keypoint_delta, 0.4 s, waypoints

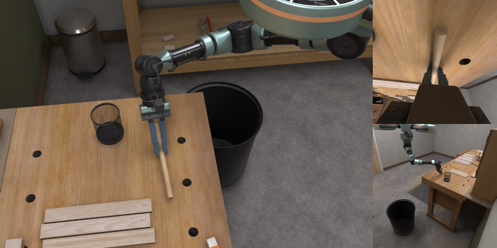R -78 943 649, 12 82 -56, 98 0 20, 14. Camera 1858, 0 79 62, 100 1 0

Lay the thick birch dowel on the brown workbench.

R500500500485500497515500503
